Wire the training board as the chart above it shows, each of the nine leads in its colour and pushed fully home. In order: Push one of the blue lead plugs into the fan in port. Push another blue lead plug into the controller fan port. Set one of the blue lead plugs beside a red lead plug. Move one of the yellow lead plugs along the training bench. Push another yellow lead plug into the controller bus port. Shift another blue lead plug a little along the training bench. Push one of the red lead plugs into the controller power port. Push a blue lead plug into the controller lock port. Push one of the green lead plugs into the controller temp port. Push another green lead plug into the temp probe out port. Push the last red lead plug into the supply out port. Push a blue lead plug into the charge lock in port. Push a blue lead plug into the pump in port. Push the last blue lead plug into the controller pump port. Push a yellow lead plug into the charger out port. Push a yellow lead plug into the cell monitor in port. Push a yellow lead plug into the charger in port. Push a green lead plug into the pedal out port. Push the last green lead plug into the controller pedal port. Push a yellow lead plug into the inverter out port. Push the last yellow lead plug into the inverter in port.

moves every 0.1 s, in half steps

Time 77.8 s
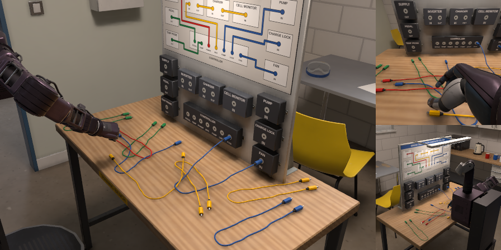C527 R425664555481576562596500530015t513520605i513559605m505536562r492534556l482533550e402590470

B533471501
B540464501
B541463501
B539465501
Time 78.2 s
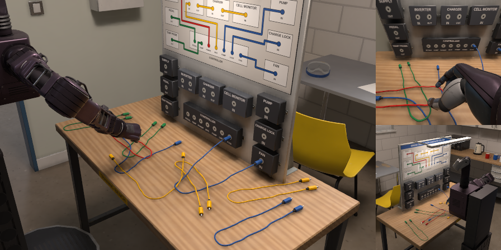C527 R448665554481576562595500530015t513520605i513559605m505536562r492534556l482533550e424590469

B532471500
B523479500
B511490500
hold
